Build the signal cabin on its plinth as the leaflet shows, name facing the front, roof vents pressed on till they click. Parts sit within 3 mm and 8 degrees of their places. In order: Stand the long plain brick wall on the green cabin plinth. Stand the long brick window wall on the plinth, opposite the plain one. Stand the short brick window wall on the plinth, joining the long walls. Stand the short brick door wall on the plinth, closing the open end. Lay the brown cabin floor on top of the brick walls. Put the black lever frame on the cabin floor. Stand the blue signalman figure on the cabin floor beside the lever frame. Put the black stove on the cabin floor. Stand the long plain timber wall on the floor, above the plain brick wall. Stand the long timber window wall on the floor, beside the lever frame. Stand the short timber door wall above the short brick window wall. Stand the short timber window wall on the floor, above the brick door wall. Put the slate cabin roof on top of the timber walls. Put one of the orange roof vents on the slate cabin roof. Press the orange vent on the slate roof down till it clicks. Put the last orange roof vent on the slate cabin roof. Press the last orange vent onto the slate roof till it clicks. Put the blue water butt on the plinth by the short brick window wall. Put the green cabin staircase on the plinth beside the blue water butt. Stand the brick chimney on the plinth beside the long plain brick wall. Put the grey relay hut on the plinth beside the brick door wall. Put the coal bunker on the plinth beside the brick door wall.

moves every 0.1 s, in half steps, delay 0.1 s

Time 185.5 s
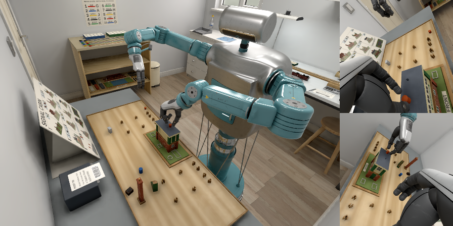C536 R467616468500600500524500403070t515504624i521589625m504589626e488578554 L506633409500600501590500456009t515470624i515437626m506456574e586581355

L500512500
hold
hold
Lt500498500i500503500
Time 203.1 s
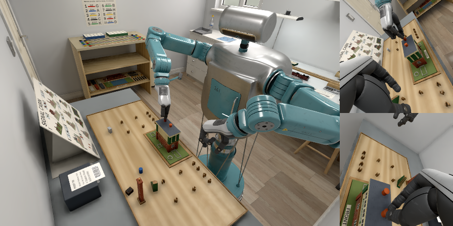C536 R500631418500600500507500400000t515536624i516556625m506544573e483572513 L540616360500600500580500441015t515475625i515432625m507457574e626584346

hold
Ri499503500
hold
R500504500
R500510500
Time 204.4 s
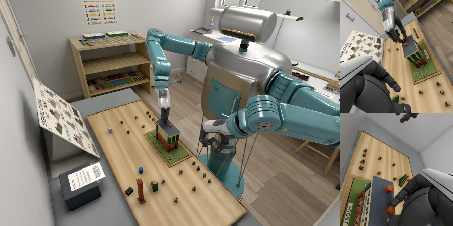C536 R500634418500600500507500400008t515530624i515563626m506544575e482574512 L540616360500600500580500441015t515475625i515432625m507457574e626584346

Ri500495500
Rt500498501i500495500
Rt500498500i500495500
Ri501494500
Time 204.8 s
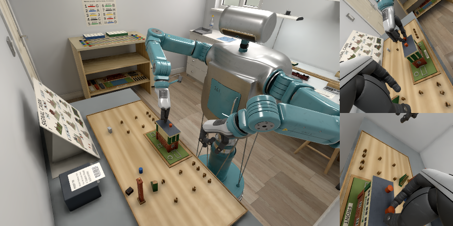C536 R500634418500600500507500400005t515531624i516558626m506544575e482574512 L540616360500600500580500441015t515475625i515432625m507457574e626584346

Rt500504499i501496498m500500499
Rt500509498i501493497m500500497
Rt501512497i502490495
Rm500500497
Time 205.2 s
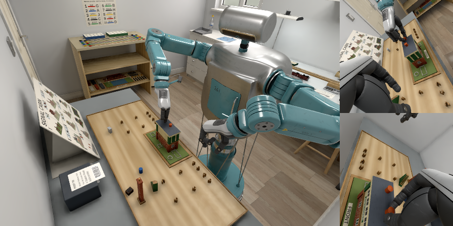C536 R500634418500600500507500400002t515533624i516556625m506544572e482574512 L540616360500600500580500441015t515475625i515432625m507457574e626584346

Rm500500497
R500498500i501491497m500500497
R500496500m500500497
hold
Rm500500497
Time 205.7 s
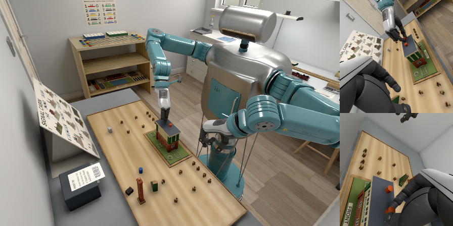C536 R500634418500600500507500400002t515533624i516556625m507544568e482574512 L540616360500600500580500441015t515475625i515432625m507457574e626584346

hold
Rm500500497
hold
R500500500m500500497
R500502500t501507498i501492497
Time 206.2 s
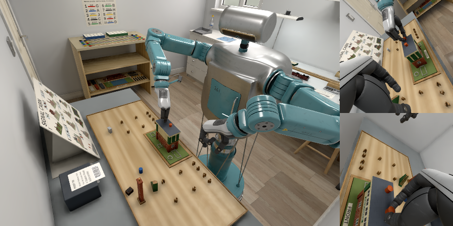C536 R500634418500600500507500400002t515533624i516556625m507544564e482574512 L540616360500600500580500441015t515475625i515432625m507457574e626584346

Rt500503499i500497499m500501500
Rt500499500i500501500m500500502
Rt500499500
R502500500t500498500i500502500
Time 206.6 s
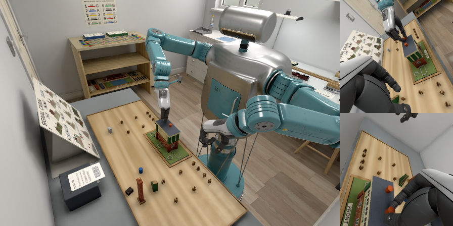C536 R500634418500600500506500400005t515531624i516558625m507544565e482574512 L540616360500600500580500441015t515475625i515432625m507457574e626584346

Rt500498500i499502500
Rt500497500i499504500
hold
Rt501500500i500502500
Rt500502500
R500498500t500502500
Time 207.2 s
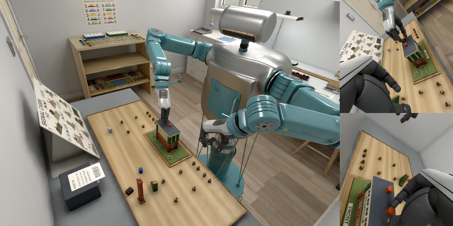C536 R501634418500600500507500400008t515529624i516561625m507544565e482574512 L540616360500600500580500441015t515475625i515432625m507457574e626584346

R500488500
R500474500i499503500m500500502
R500466500t500499500m500499505
R500468500m500499505
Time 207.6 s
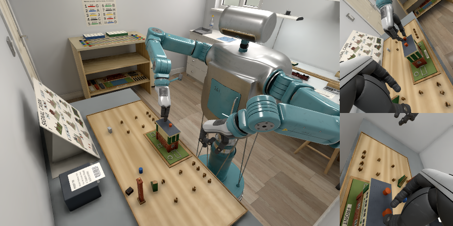C536 R501630418500600500507500400008t515530624i515563625m507544568e483572513 L540616360500600500580500441015t515475625i515432625m507457574e626584346

R498480500i500501500m499501504
Rm499501503
Rm500500502
Rm500500502
Rm500500502
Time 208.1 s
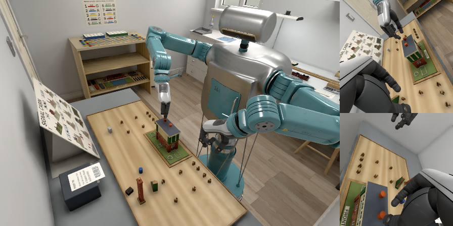C536 R500627418500600500507500400009t515530624i515564625m506544573e483571513 L540616360500600500580500441015t515475625i515432625m507457574e626584346

R496498506t500498500i500502500 L492504502500496500500
R487496521500498500500 L478512503502490498500
R474490541500496500500e496502546 L458524504504482498500
R459488562502494500500e497504564 L438536507504472496500
R450484574502492500500e498508574 L424544508506466496500
